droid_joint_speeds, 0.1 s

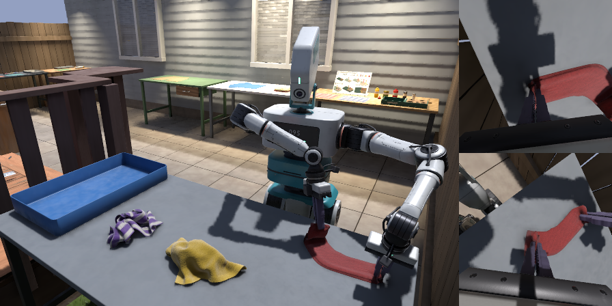R joints 112 -14 -109 90 -78 55 -30, 357 188 80, 15 22 -96, 74 62 26, 5. L joints 100 54 -121 73 -66 88 11, 435 404 18, -34 -10 -94, -1 -99 11, 5. Torso joints 308. Base. Camera 1342 375 739, -81 -47 -37, -50 87 -1

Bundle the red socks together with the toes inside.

[0.10, 0.04, -0.33, 0.37, -1.09, -0.80, 0.81, 1.00, -0.01, -0.01, 0.00, -0.01, 0.00, 0.00, -0.01, 1.00, 0.000, 0.000, 0.000, 0.00]
